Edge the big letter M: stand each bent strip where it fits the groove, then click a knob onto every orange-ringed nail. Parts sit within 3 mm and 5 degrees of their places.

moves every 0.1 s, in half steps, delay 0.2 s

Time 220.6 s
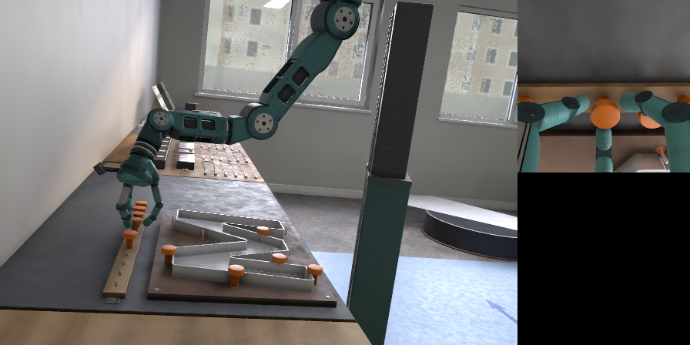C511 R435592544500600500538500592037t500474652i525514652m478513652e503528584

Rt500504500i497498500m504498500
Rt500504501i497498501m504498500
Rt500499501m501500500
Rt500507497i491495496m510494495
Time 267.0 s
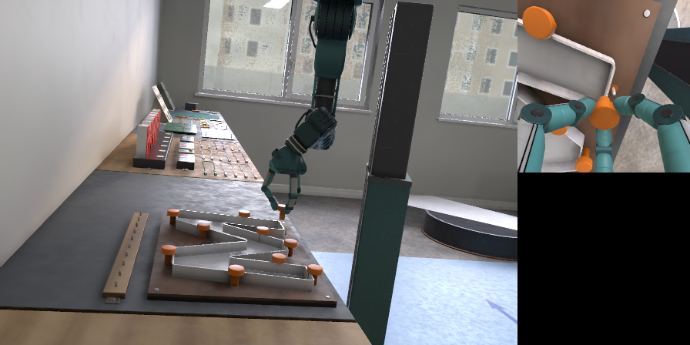C511 R527582571500600497599499485023t500481651i518510651m482510652e551535633

R504512501i455477459m545476456
Ri455477459m545476456
Ri455477459m545476456
Ri455477459m545476456
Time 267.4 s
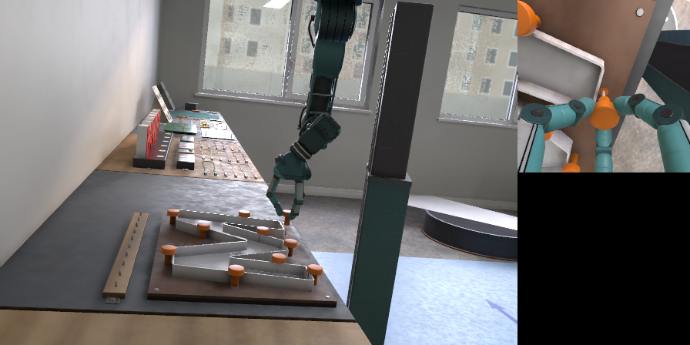C511 R529585572501600497599499487023t500481651i518510651m482510652e548534637

Ri455477459m545476456
R500502496i455478459m545476456
R500506496i455478459m545476456
R500512498i455478459m545476456
R500516500i455478459m545476456
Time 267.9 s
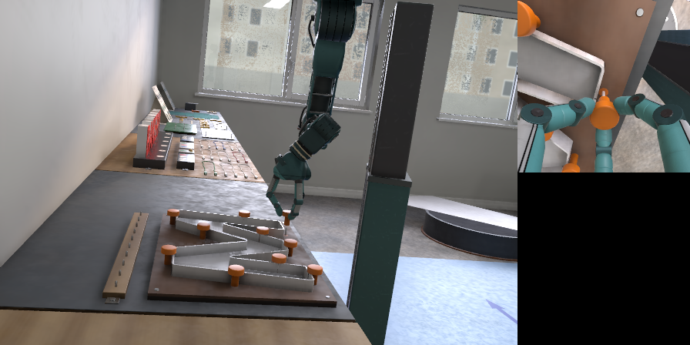C511 R529585571501600497599499487023t500481651i518510651m482510652e548534636

R500520500i455478459m545476456
R500524500i455478459m545476455
R500524500i455478459m546476455
R500522500i455478459m545476455
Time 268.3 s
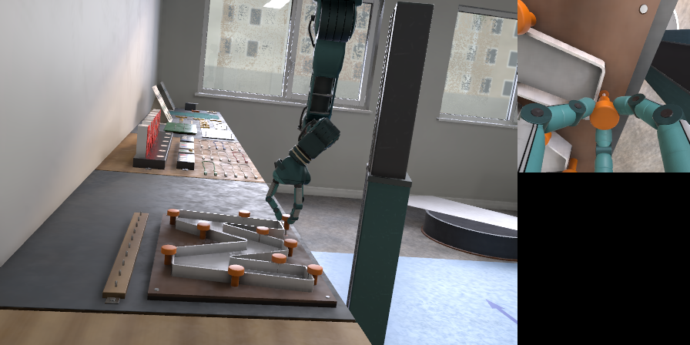C511 R529588571501600497599499487023t500481651i518510651m482510652e548534636

R500522500i455478459m545476455
R500524500t500534477i455478459m545476456
R500528500t500535475m544475458
R500532500
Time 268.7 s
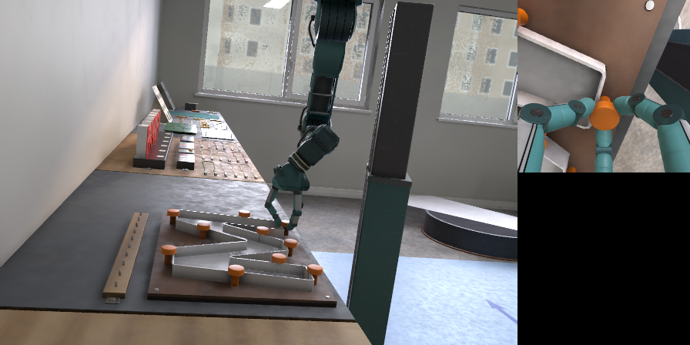C511 R529592571501600497599499487023t500481650i518510651m482510651e548534636

R500532500
hold
R498500496500500500500
hold
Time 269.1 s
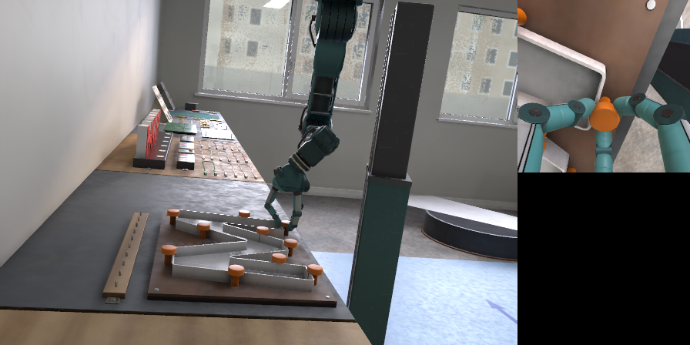C511 R529593571500600496599499487023t500481650i518510650m482510651e548534636

hold
R498504496
hold
R498502496
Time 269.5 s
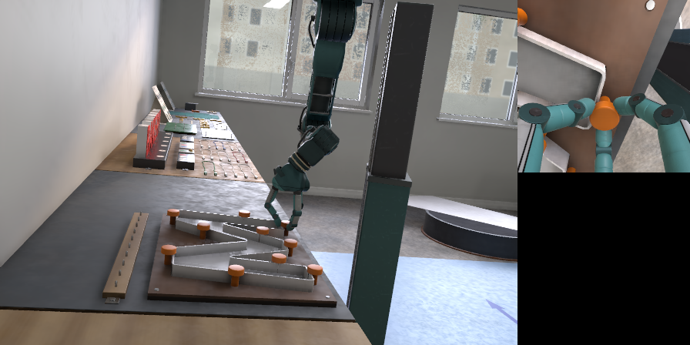C511 R529592571500600497599499487023t500481650i518510651m482510651e548534637

R498500498
hold
R500498498500500500500
hold
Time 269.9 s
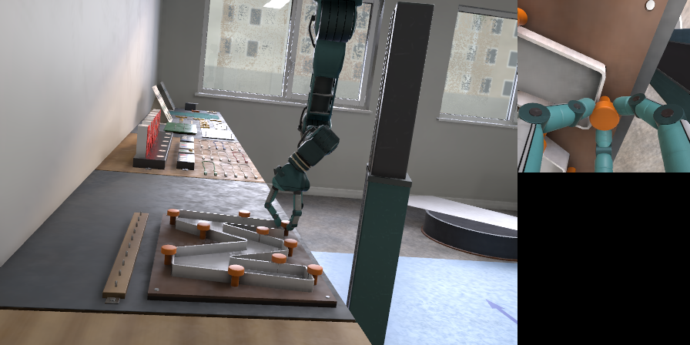C511 R529592571500600497599499487023t500481650i518510651m482510651e548534637

R502496498
R502496498500500500500
hold
R502494498
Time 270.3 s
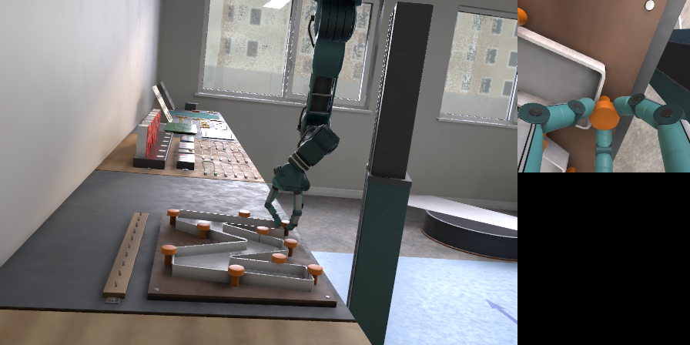C511 R529592571501600497599499487023t500481650i518510651m482510651e548534637

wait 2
Rt500519490i474485484m526485483
Rt500499500i499500500m501500500
Ri501500500m499500500
Rt500499500m499500500
R500498498t500499499i500500499m499501499
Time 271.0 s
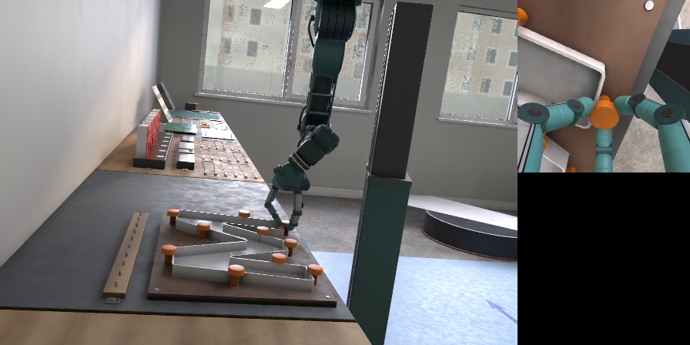C511 R529592571501600497599499487027t500478651i519511652m481511652e548534636

Rt500499499i501500499m498501499
Rt500490501i508505500m491505500
Rt500488502i510506500m491505501
Rt500491502
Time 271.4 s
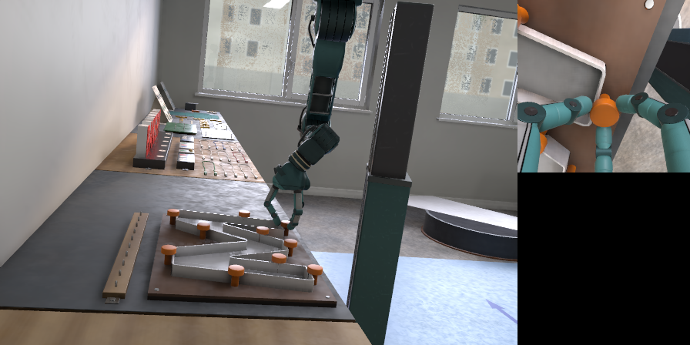C511 R529591571501600497599499487031t500476650i521512652m479512651e548534636

Rt500497501i504502501
Rm498501500
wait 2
R500494500
R500486500
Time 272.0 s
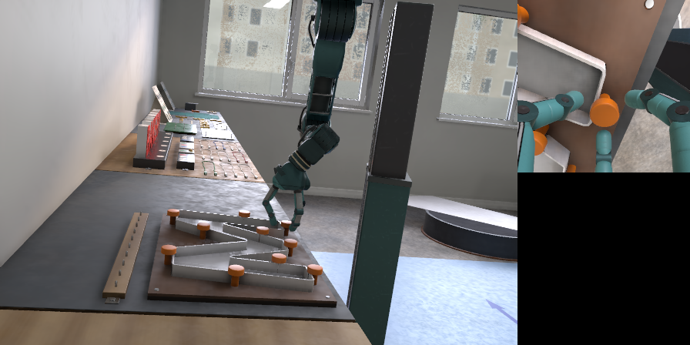C511 R529591571501600497599499487052t500466652i530517653m471517652e548534636

R500474500
R498462498
R495452491
R490446483
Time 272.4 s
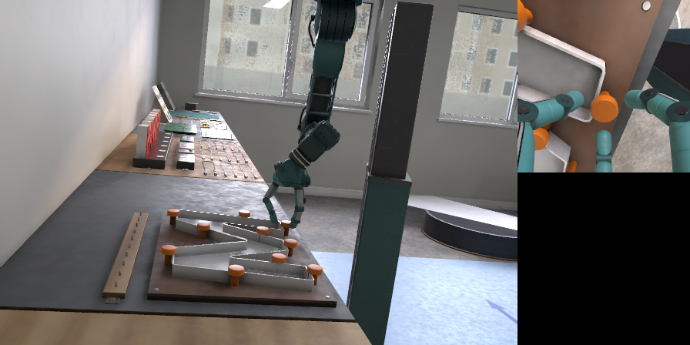C511 R529588571501600497599499487052t500466652i530517653m470517652e548534636

R487444477
R485448476
R487460479
R492472485
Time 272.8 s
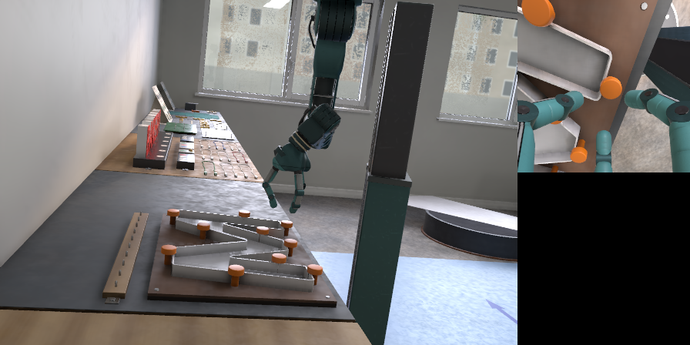C511 R527577568501600497599499487052t500466652i530517653m470517652e549536631

R495484493
hold
R500500500
hold
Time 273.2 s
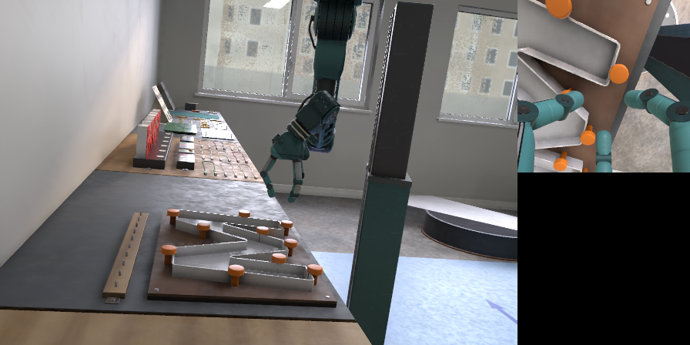C511 R525571564501600497599499487052t500466652i530517653m470517652e550538624

hold
hold
hold
hold
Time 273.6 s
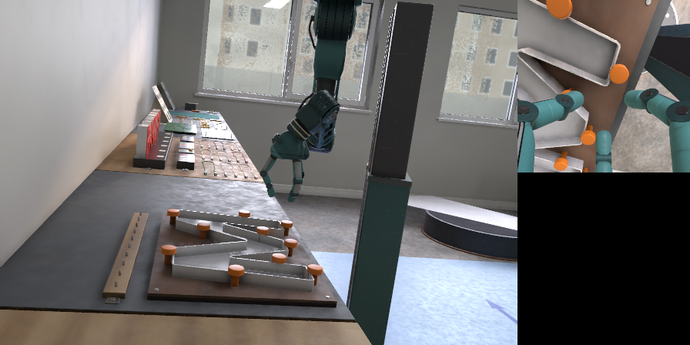C511 R525571564501600497599499487052t500466652i530517653m470517652e550538624

hold
hold
hold
hold
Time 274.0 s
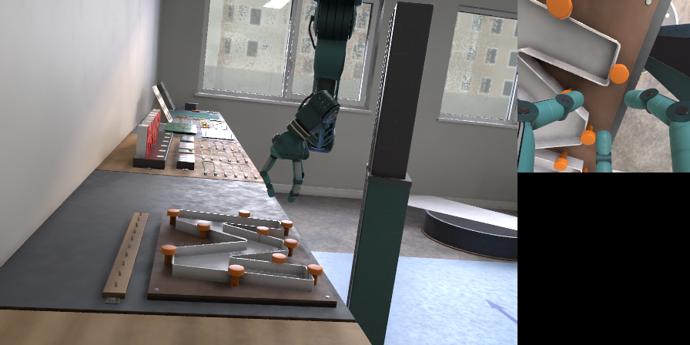C511 R525571564501600497599499487052t500466652i530517653m470517652e550538624

done
